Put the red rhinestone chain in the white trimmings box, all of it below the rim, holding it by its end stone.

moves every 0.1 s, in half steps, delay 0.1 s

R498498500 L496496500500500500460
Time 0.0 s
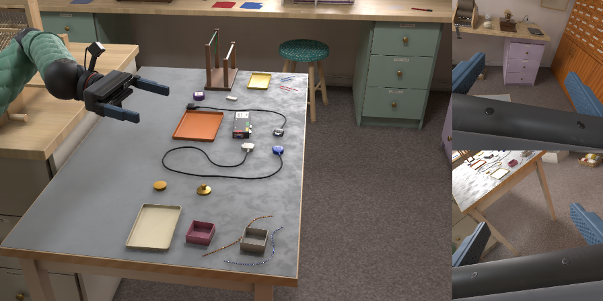C532 R363660319563530572571514431110e257745293 L461612477591510460460504409110e351627608

L507510505500498504460
L520530514501494508460
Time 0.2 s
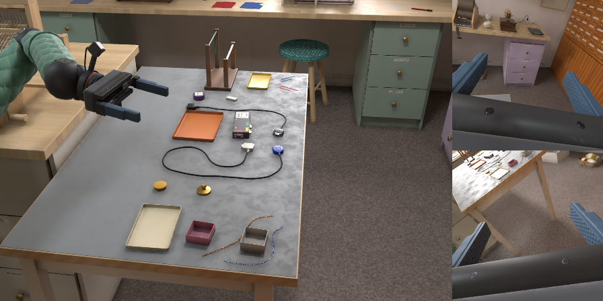C532 R363660319563530572571514431110e257745293 L461613477591511461460504408082e351627608

L539554522502488516460
L553576531500484522460e535490490
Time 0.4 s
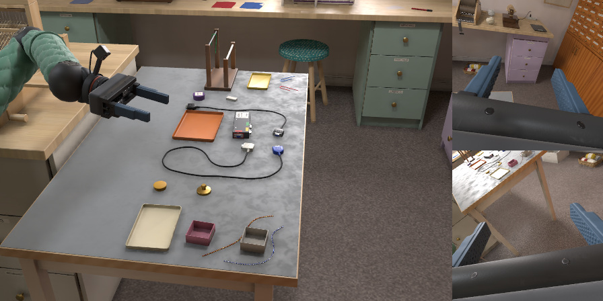C532 R363660319563530572571514431110e257745293 L465618479592515464463502407070e352625607

L562588536501482524460e543492487
L562592538501482526460e545492485
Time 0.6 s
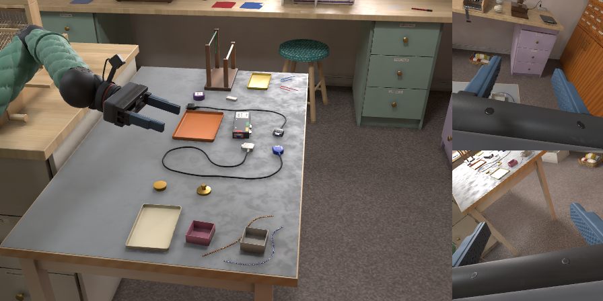C532 R363660319563530572571514431110e257745293 L472628482592523470469500405066e356625606

L560592536503482526460e548488483
L558592534503482526475e554492482
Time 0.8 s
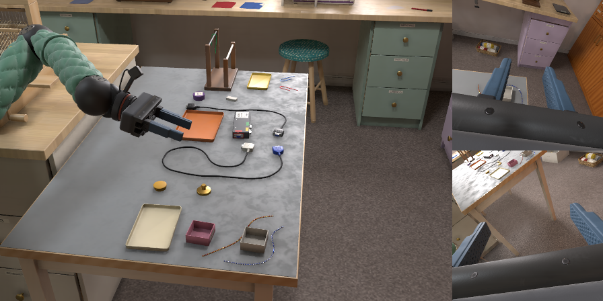C532 R363660319563530572571514431110e257745293 L479638486592532476475498403030e359624605

L558592534501482526500e558492480
L558590536501480526500e560496480
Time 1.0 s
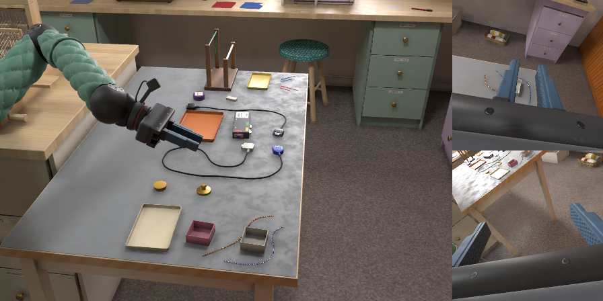C532 R363660319563530572571514431110e257745293 L486648489590541481481496402020e364623603

L558594534503480526500e568502477
L556594532503482526500e566504477
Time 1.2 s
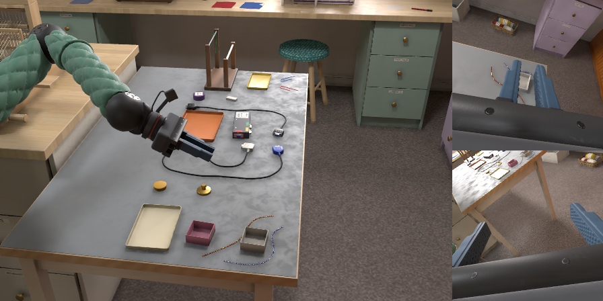C532 R363660319563530572571514431110e257745293 L492658493586549488489496401020e370623601

L552594533501482526500e568510475
L552596533501482526500e570518475
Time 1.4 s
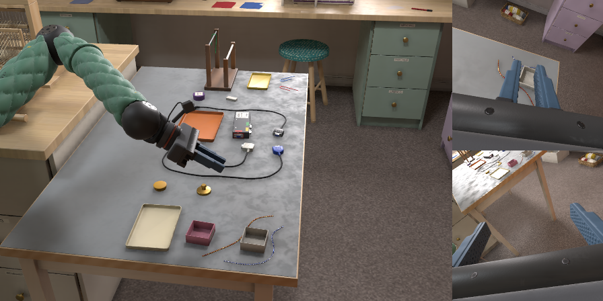C532 R363660319563530572571514431110e257745293 L498668496582557494495496400020e375623598

L549594529501482526500e574524472
L549598527503482526500e575526470
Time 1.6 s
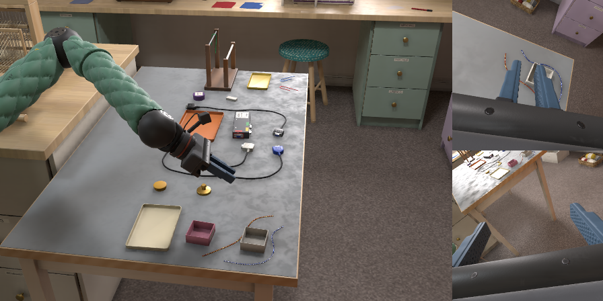C532 R363660319563530572571514431110e257745293 L504679499576565499502496400020e382625596

L543592524503482524500e573528468
L536586518502484522500e567534471
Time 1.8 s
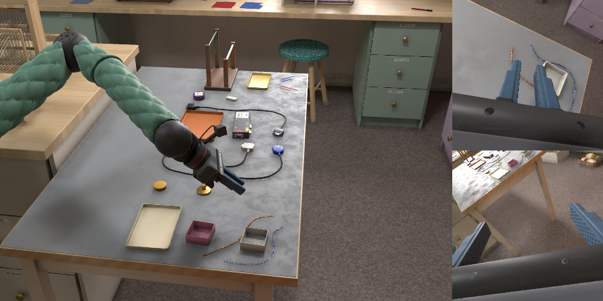C532 R363660319563530572571514431110e257745293 L509689501570571504509498400020e388627593

L528570513502486518500e558534476
L519554510501490514500e546528479
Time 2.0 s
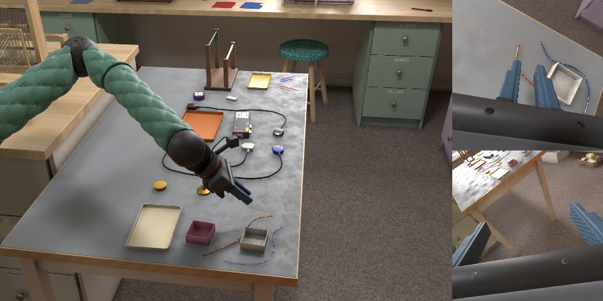C532 R363660319563530572571514431110e257745293 L512697503565576508514499401020e394631590

L509530505501494508500e529518487
Le519518492
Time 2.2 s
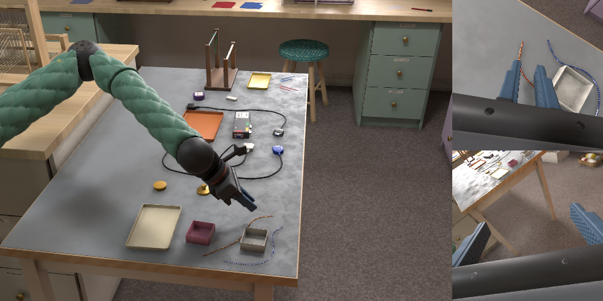C532 R363660319563530572571514431110e257745293 L514701503562578510516500401020e396632589

R496496500
hold
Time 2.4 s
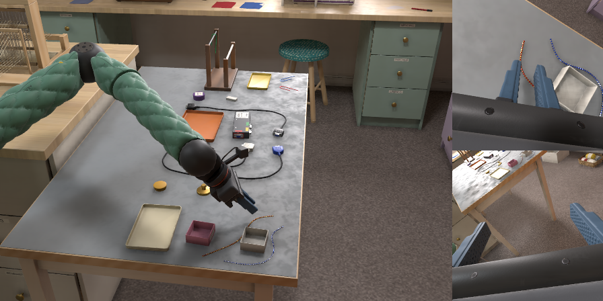C532 R363659319563530572571514431110e257745293 L514702503562578510516500401020e396633589

hold
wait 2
L496492502
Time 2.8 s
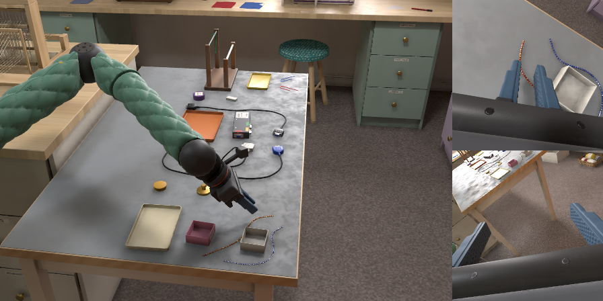C532 R363660319563530572571514431110e257745293 L514702503562578510516500401020e396633589

hold
hold
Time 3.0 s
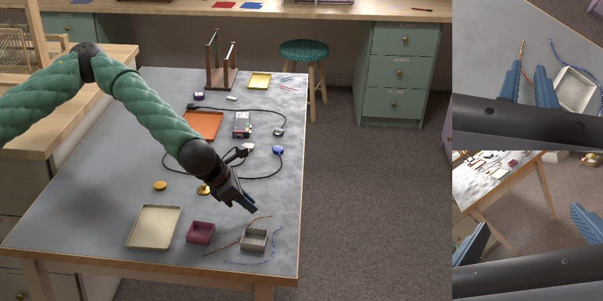C532 R363660319563530572571514431110e257745293 L514701503562578510516500401020e396632589

hold
L519506506
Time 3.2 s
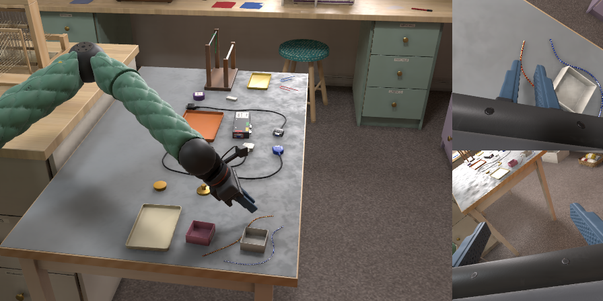C532 R363660319563530572571514431110e257745293 L514701503562578510516500401020e396632589

L538514514
L550524519
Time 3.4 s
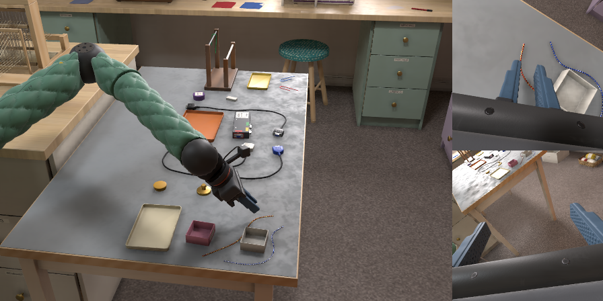C532 R363660319563530572571514431110e257745293 L518703504562578510516500401020e398634588

L550526519
L544528516
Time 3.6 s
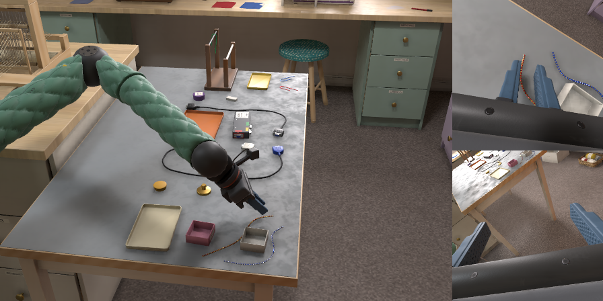C532 R363660319563530572571514431110e257745293 L523706506561578510516500401020e401636587

L533528513
L519524506
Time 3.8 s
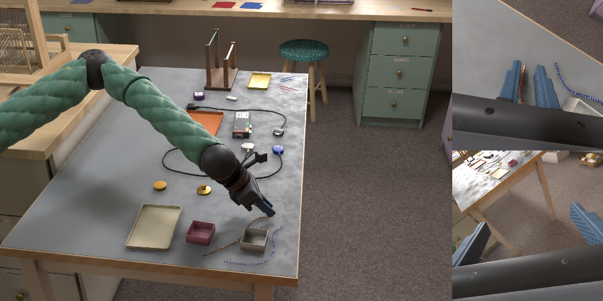C532 R363660319563530572571514431110e257745293 L528710508561578510516500401020e403637586

L508518503
L500506502
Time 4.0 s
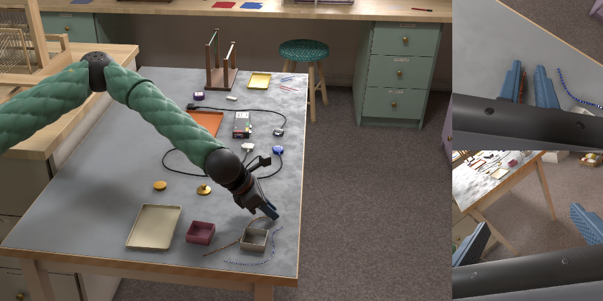C532 R363660319563530572571514431110e257745293 L529712508562578510516500401020e403638585

L498502502500498500500
hold
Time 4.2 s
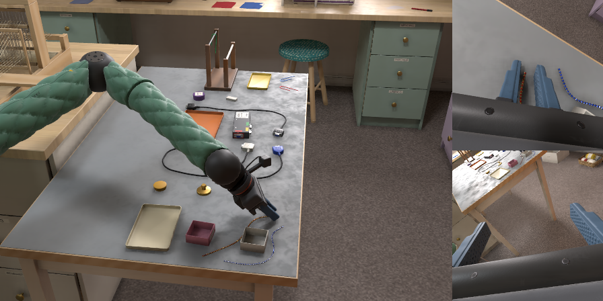C532 R363659319563530572571514431110e256745293 L529712508562578510517500401019e404638585

hold
L498500502500500500497
hold
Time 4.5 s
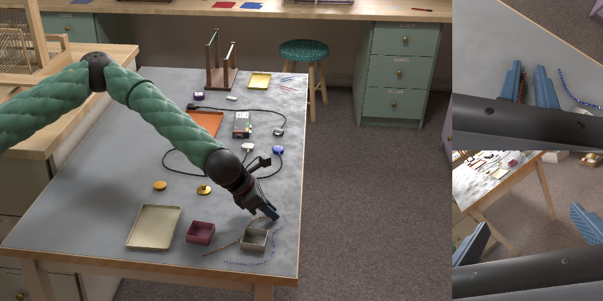C532 R363660319563530572571514431110e257745293 L529712508562578510517500401019e404638585

L498498502
hold
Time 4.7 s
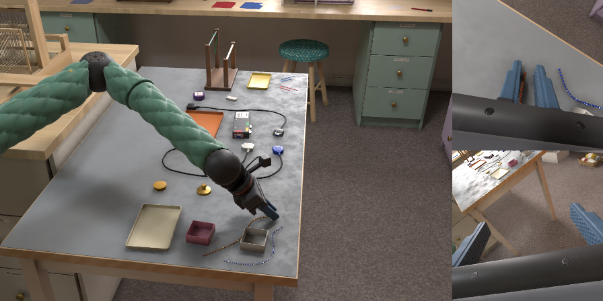C532 R363660319563530572571514431110e257745293 L529712508562578511517500401017e404638585

L500498500500500500497
hold
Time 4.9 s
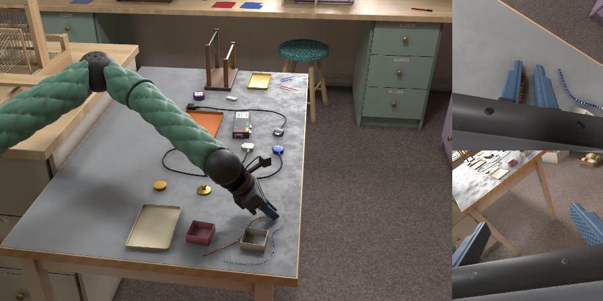C532 R363660319563530572571514431110e257745293 L529712508561578511517500401014e404638585

L500498500500500500497
hold
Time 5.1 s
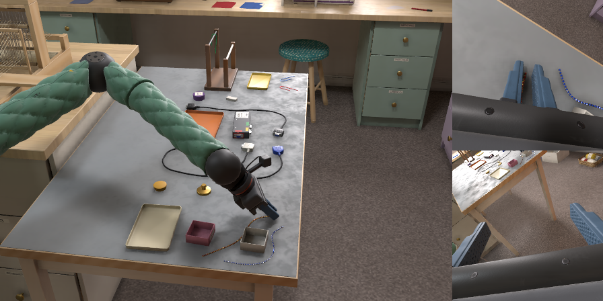C532 R363660319563530572571514431110e257745293 L529712508561578510517500401011e404638585

L498498500500500500497
hold
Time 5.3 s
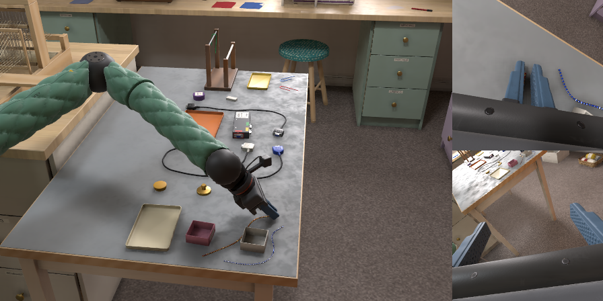C532 R363660319563530572571514431110e257745293 L529712508561578510517500401006e404638585

L498498500500500500497
hold
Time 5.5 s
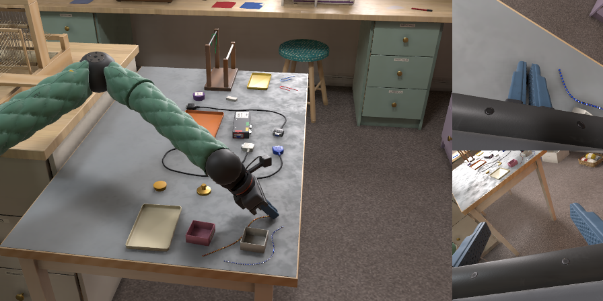C532 R363660319563530572571514431110e257745293 L529712508561578510517500401000e404638585

hold
L496494500
L488478499
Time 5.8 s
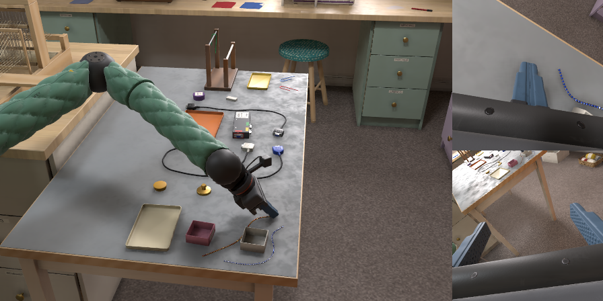C532 R363660319563530572571514431110e257745293 L529712508561578510517500401000e404638585

L476454497
L461424492
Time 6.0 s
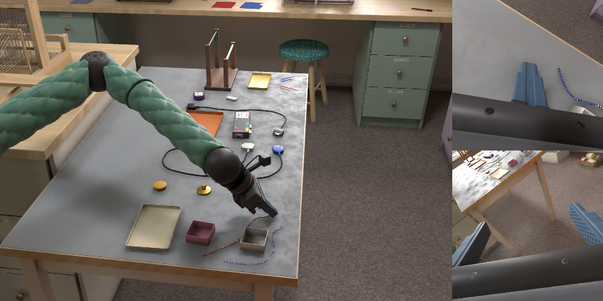C532 R363660319563530572571514431110e257745293 L527708508561578511517500401000e402636586

L454408487e479488512
L454400487e479492512
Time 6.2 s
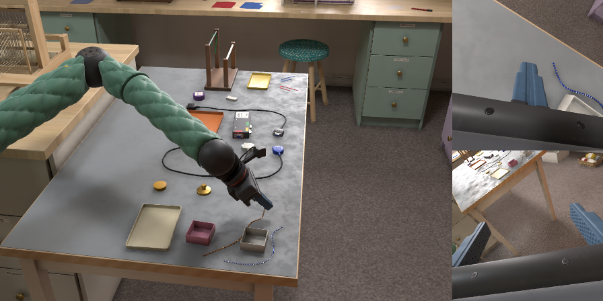C532 R363659319563530572571514431110e256745293 L522699507561578511517500401000e399634588

L462402484498500502500
L468400483
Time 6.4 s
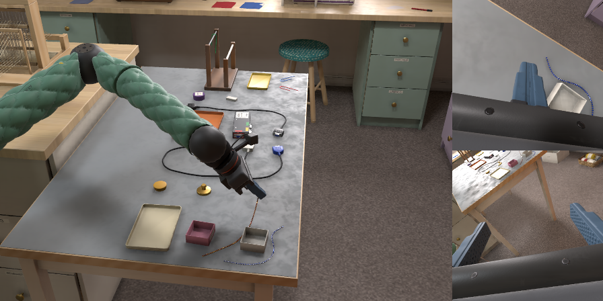C532 R363660319563530572571514431110e257745293 L518689505561579510517500401000e396633589

L474394481
L478394482
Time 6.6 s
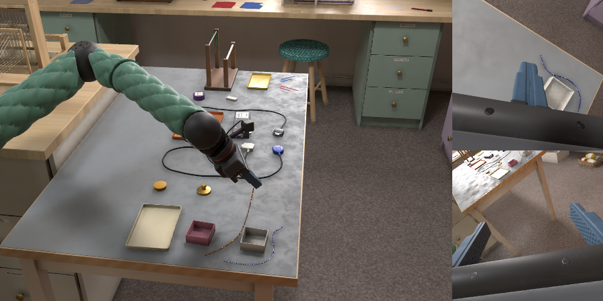C532 R363660319563530572571514431110e257745293 L516679503561579510517500401000e395631590

L482396484e517514492
L487400487500500502500
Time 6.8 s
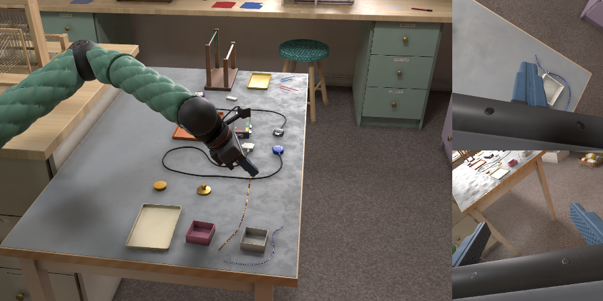C532 R363660319563530572571514431110e257745293 L514669502561579510517500401000e395632590

L491410491
L495430494
